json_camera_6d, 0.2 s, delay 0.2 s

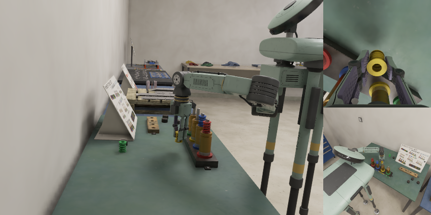R 77 119 1317, -5 97 22, -63 -20 75, 32. Base. Camera 485, 5 -97 -22
{"arm": {"position": [0.077, 0.119, 1.317], "rotation": [-0.773, 0.101, -0.627, -0.633, -0.204, 0.747], "gripper": 0.032}, "base": [0.000, 0.000, 0.000]}

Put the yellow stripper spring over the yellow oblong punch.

{"arm": {"position": [0.114, 0.024, 1.328], "rotation": [-0.773, 0.104, -0.626, -0.633, -0.201, 0.748], "gripper": 0.000}, "base": [0.000, 0.000, 0.000]}
